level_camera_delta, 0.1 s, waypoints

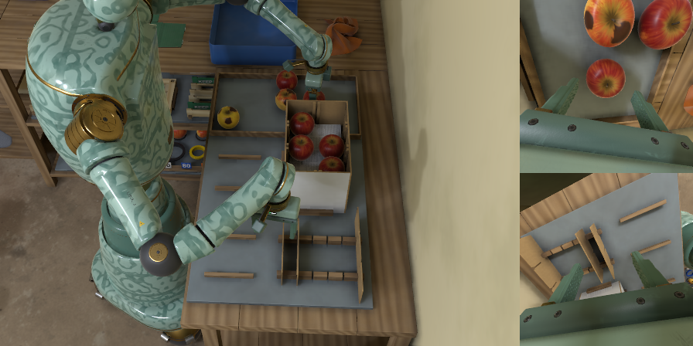R 11 1248 801, -1 100 0, -98 -1 21, 78. L 149 1357 1389, 5 98 17, 22 -18 96, 84. Base. Camera 1454, -2 79 62, 100 2 0

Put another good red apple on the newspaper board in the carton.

R500500500500499500500 L500530499499499500500 B500500500
